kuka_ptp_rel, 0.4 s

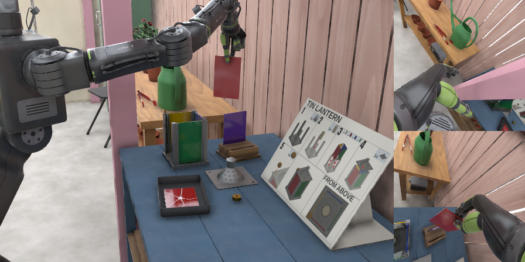R joints 100 28 -75 48 89 -74 -10, 676 -214 1160, 1 0 -100, 87 49 0, 0, tips 16 39 124, 24 53 125, 6 53 125, -10 43 56, -22 42 51. L joints -14 50 59 137 93 -90 86, 328 324 1132, 31 -83 -46, -79 -49 37, 96, tips 15 12 123, 21 -106 124, 4 -106 125, -13 -107 122, -28 -104 102. Torso joints 441. Base. Camera -386 -1243 1427, 62 70 -34, 75 -66 0

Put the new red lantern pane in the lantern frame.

R: PTP_REL {A1 1.30, A2 8.16, A3 -4.02, A4 25.76, A5 -9.91, A6 -1.52, A7 29.57}
R: GRIP(0.3)
L: PTP_REL {A1 -0.01, A2 -0.04, A3 0.07, A4 0.01, A5 0.04, A6 -0.04, A7 -0.03}
